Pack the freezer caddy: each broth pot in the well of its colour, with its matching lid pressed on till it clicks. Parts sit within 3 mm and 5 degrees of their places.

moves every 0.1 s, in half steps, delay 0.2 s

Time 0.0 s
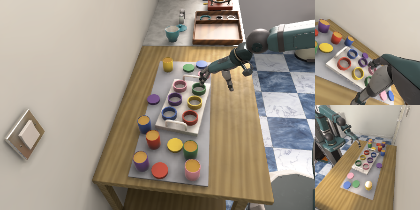C546 R543657421500600501409500541096t515488623i521606624m504606625e649585376

hold
B505500502
B518500507
B533500512
B541501515
B537500514
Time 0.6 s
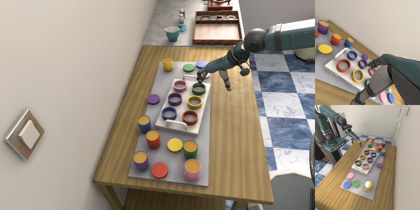C546 R539656421500600501408500540096t515488623i521606624m504606625e647585377

B524500508
hold
hold
hold
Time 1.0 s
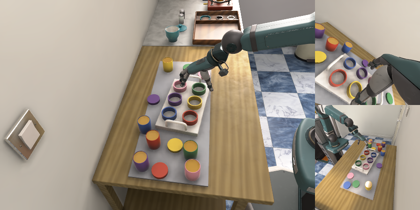C546 R524657422501600501407500537096t515488623i521606624m504606625e632585382

hold
hold
hold
R491500490497502500500t500504501i500496501m500495500
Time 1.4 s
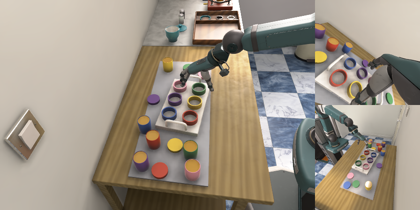C546 R524657422500600501407500537096t515488623i521606624m504606625e632585382

R477502478494502503500t500512501i500488501m500488500
R459506458488506505500t500511501i500486501m500488500
R445508439484508506500t500512500i500489500m500488500
R435512429481508509500t500510501i500495501m500497500
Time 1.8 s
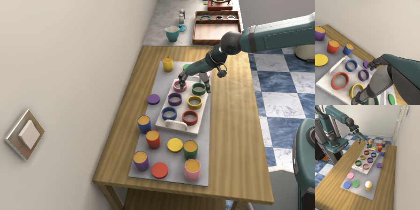C546 R521657418499600498407500538087t515496624i521597626m504598625e631585382

R431514425480510510500t500504500i500498500m500496500
R430518423480510510500t500512500i500492500m500496500
R429522422480510510500t501525497i500483498m500490499
R429522422481508512500t500503500i500499500m500498500
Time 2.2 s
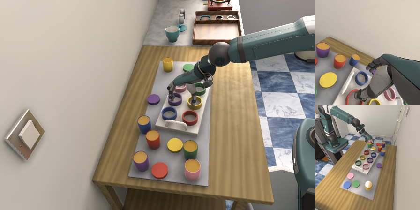C546 R507660403493598484410500544069t515506625i521589626m504591625e623586382

R431524422481508512500t500489500i500508500m500502500
R431526422481508512500i500511500
R431528422481508512500
R433528423481508512500
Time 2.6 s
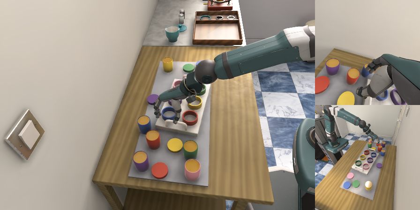C546 R492665387484594471413501550062t515510625i521586626m504588625e612590381

R433528426482506513500
R435528429482506513500
R441528435484504512500
R457522450488502511500
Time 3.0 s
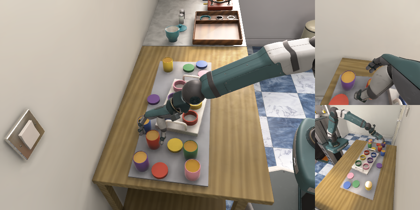C546 R477670370475588460416501554070t515504625i521589625m504589625e601595378

R472514469493502507500
R488504484
hold
R500500500
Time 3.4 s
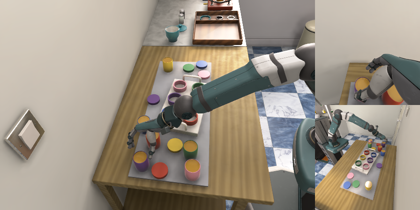C546 R468674361469583454417500556070t515504625i521589625m504589625e592600375

hold
R500504503
R499518501
R497534500
R497546500
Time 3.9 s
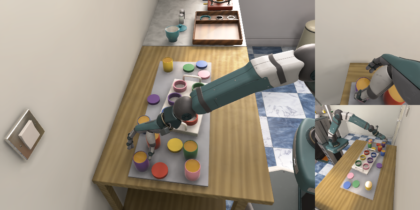C546 R468675361469583454417500556070t515504625i521589625m504589625e592601375

R499550501
R499542501
R500528500
hold
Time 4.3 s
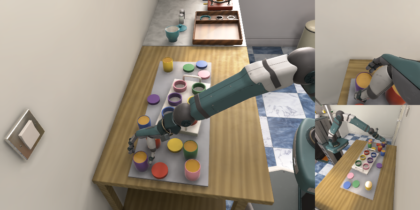C546 R467684361469583454417500556070t515504625i521589625m504589625e589603375

R500502500
hold
hold
Rt500506500i500494500m500494500
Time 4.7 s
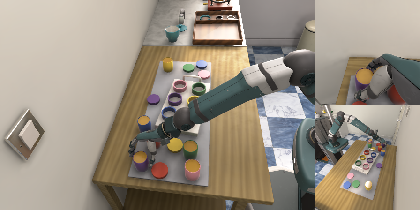C546 R467687361469583454417500556070t515504625i521589625m504589625e587604375

Rt500512500i500488500m500488500
Ri500488500m500488500
Rt500511500i500488500m500488500
Rt500499500i500499500m500501500
Rt500505499i500498499m500500499
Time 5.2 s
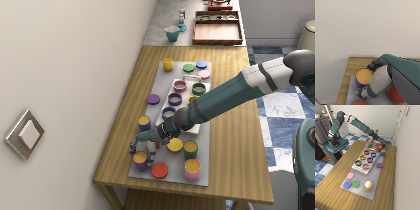C546 R467687361469583454417500556051t515513625i521579625m504579625e587604375

Rt500512498i500496499m500499499
Rt501515498i500492499m500496499
R501496501
R501482501t501515498i499489499m500493499
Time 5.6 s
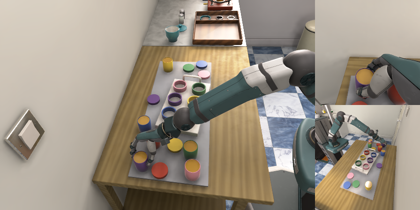C546 R467687361469583454417500556050t515514624i521578625m504579625e587604375

R501464501
R504436507499502501500
R510418520499504501500
R523420549500508500500
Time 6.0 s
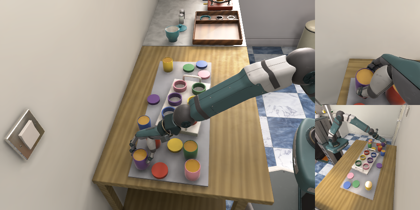C546 R468682361469583454417500556049t515514624i521578625m504578625e589603375

R535440577500512500500
R541464593500516500500
R545482597500516500500
R546492601501518499500
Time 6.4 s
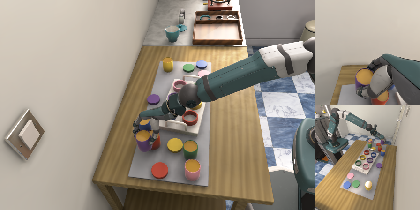C546 R473668373465583456421500562049t515514624i521578625m504578625e597597378

R546498604501518499500
R546500604500520500500
R546500604500520500500
R549502604501520499500
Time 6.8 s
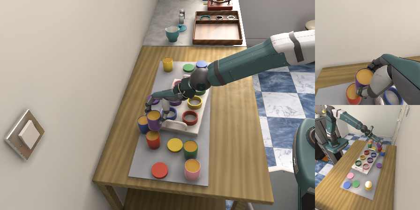C546 R482666395460583461430500572049t515514624i521578625m504578625e606592383

R549504604501520499500
R546504604500520500500
R546506604500520500500
R545514600500520500500
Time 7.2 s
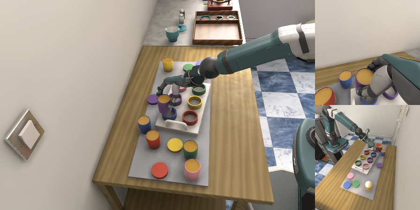C546 R492667416454583467442500581049t515514624i521578625m504578625e612590387

R542516591500518500500
R531520567501514499500
R519520542501508499500
R509514522
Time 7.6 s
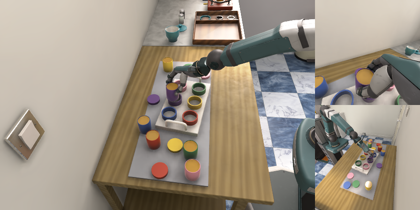C546 R501670436450583474454500589049t515514624i521578625m504578625e615590390

hold
R501500501
hold
R500500500
R500510500
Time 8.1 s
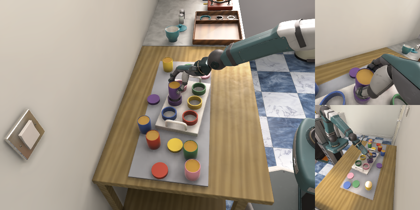C546 R502672440450583475456500590049t515514624i521578625m504578625e614590392

R499522499
R499532499
R500536500
R500530500
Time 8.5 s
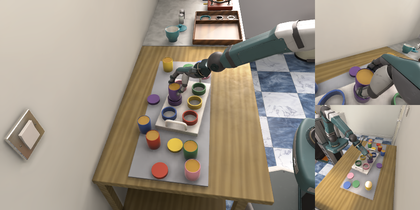C546 R502675440450583475456500590049t515514624i521578625m504578625e613591393

R500520500
R501510499
hold
hold
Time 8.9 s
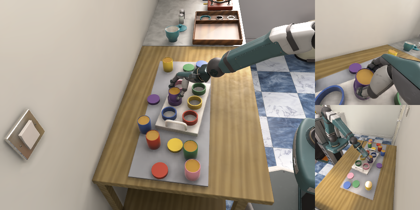C546 R502681440450583475456500590049t515514624i521578625m504578625e610592394

R500500500t501511499i500493499m500495499
Rt500504500i500497500m500498500
Rt500499500i500501500m500501500
Rt500497500i500503500m500503500
Rt500495500i500505500m500505500
Rt500490500i500511500m500511500
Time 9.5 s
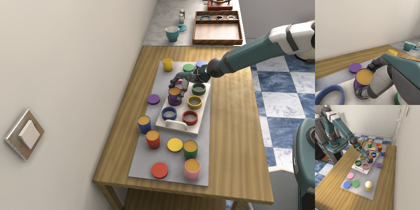C546 R502681440450583475456500590052t515512624i521579626m504579625e610592394

Rt500493500i500509500m500509500
Rt500496500
R500498500
R500488500
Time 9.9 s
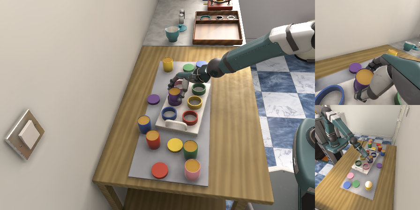C546 R502681440450583475456500590070t515504624i521589626m504589625e610592394

R499474499
R487458485500498500500
R470450470500494500500
R451466452500488500500
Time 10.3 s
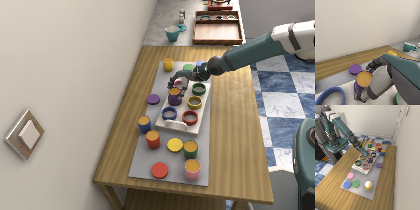C546 R502678439450583475455500590071t515504624i521589626m504589625e611592394

R438488438500484500500
R430500429500484500500
R430502426500484500500
R430502426500484500500
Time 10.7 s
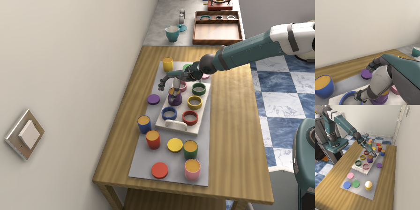C546 R491672428453583471447500585071t515504624i521589626m504589625e609592392

R430506426500484500500
R434508430499486501500
R442510439499488501500
R460514456499492501500
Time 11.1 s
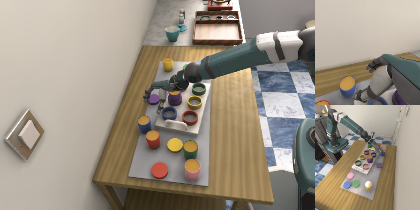C546 R476673413457583465438500578071t515504624i521589626m504589625e599597390

R476514473
R491508487501498501500
R497502497501498501500
R500500500
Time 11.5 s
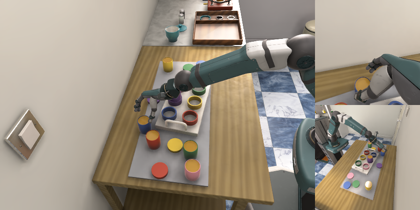C546 R468676405458583463434501575071t515504624i521589626m504589625e592601388

hold
R500502500
R500516500
R500532500
R500542500
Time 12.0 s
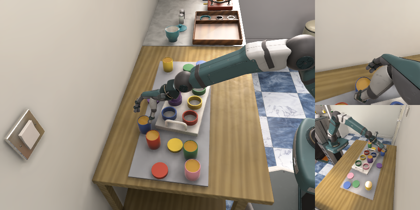C546 R468676404458583463433500575071t515504624i521589626m504589625e592601388

R500544500
R501536501
R501526501
R500512500
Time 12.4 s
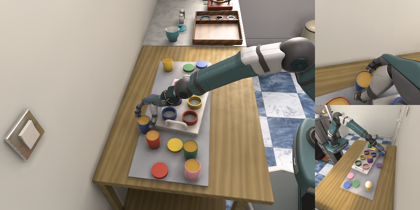C546 R468685404458583463433500575071t515504624i521589626m504589625e589603389

hold
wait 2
Rt500512500i500489500m501488500
hold
Rt500511500i500489500m500488500
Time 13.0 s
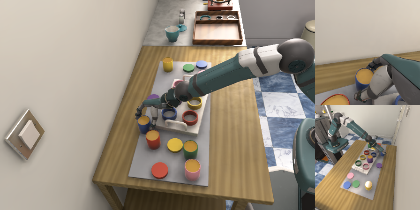C546 R468687404458583463433500575071t515504624i521589626m504589625e588605389

Rt500510500i500490500
Rt500501500i500499500m500499500
Rt501507499i500497499m500498499
Rt501513498i500494498m500497498
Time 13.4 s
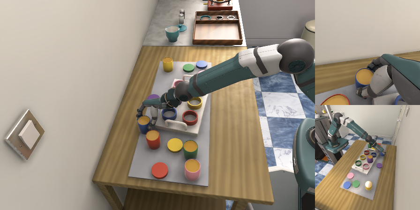C546 R468687404458583463433500575050t515513625i521578626m504578626e588604389

Rt501514498i500492499m500496499
R501492501t500515498i500490499m500493499
R501482501
R504462502
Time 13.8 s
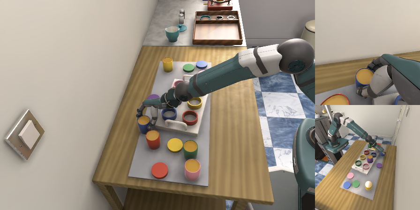C546 R468687404458583463433500575049t515515624i521578625m504579625e588605389

R508440503500502500500
R525428512
R548432524500506500500
R568448533500508500500
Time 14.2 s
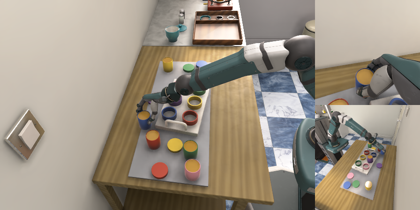C546 R470678405458583463434500575049t515514624i522578625m504578625e591602388

R580468538500510500500
R582486539500510500500
R576502536499510499500
R558512528499508499500
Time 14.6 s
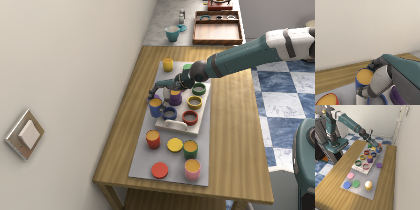C546 R485668412455583466439500579049t515514624i522578625m504578625e605593388

R533520519
R512518508501502499500
hold
R501502501
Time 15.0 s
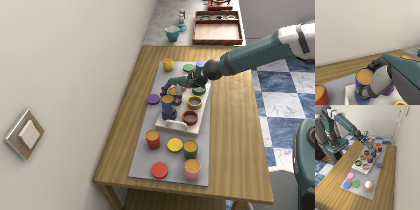C546 R495671417454583468443500582049t515514624i522578625m504578625e613590387

hold
hold
R500512500500500500500
R500524500
R500534500
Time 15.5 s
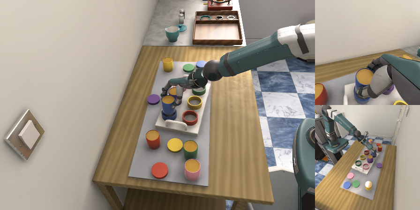C546 R495672417454583468443500582049t515514624i522578625m504578625e612590388

R500534500
R501530499
R501522499
R501510501
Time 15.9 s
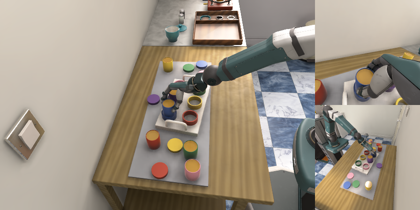C546 R495679417454583468443500582049t515514624i522578625m504578625e610591389

hold
hold
hold
R500500500t501508499i499495499m500497499
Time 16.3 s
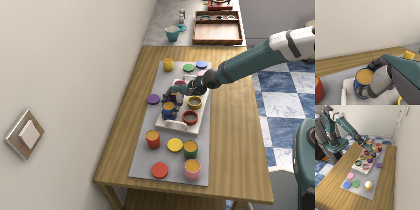C546 R495682418454583468443500582049t515514624i522578625m504578625e608592389

Rt500499500i500499500m500499500
Rt500498500i500502500m500502500
R501500499t500496500i500504500m500505500
Rt500491500i500511500m500511500
Ri500511500m500510500
Rt500495500i500507500m500506500
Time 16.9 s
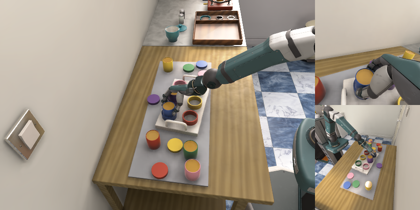C546 R495682417454583468443500582054t515511624i521580625m504580625e608592389

hold
R500492500
R500480500
R496462493500498500500
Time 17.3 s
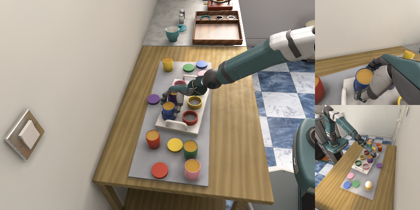C546 R495682417454583468443500582071t515504624i521590625m504589625e608592389

R490444480500494500500
R477446456501490499500
R462468432501484499500
R453492416501480499500
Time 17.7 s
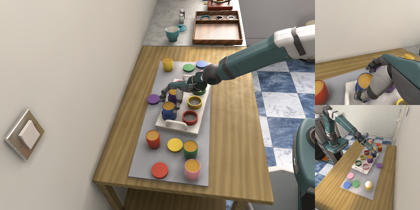C546 R494674416455583467441500581071t515504624i521590625m504589625e611590388

R451504407501480499500
R453510410501480499500
R457516417501482499500
R468522435501488499500
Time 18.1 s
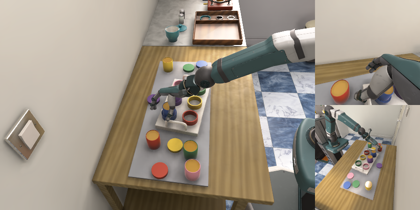C546 R485671399461584463431500573071t515504624i521590625m504589625e607592384

R481524458500492500500
R491518478
hold
hold
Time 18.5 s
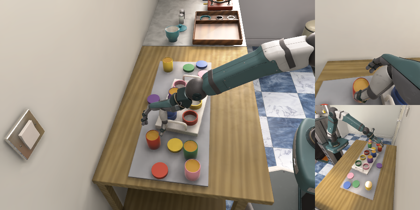C546 R479675385465585460424500565071t515504624i521590625m504589625e600595382

hold
R500500500
R500502500
R500516500
R500532500
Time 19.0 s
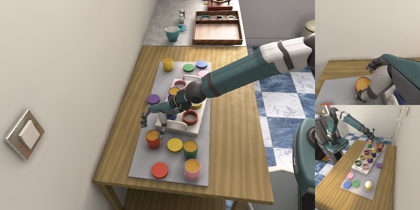C546 R478676384465585460424500565071t515504624i521590625m504589625e600596382

R500544500
R500544500
R500536500
R500524500
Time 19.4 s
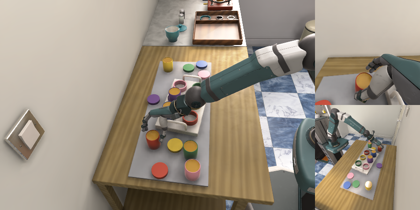C546 R478683384465585460424500565071t515504624i521590625m504589625e597597382

R500510500
hold
hold
Rt500512500i500488500m500488500
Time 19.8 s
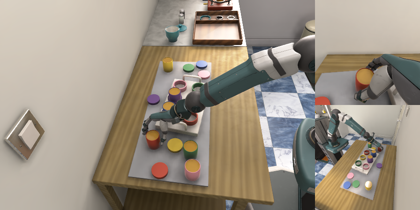C546 R478687384465585460424500565071t515504624i521590625m504589625e595598382

hold
Rt500511500i500489500m500488500
Rt500510500
Rt500502500i500498500m500499500
Rt501507499i499495499m501498499
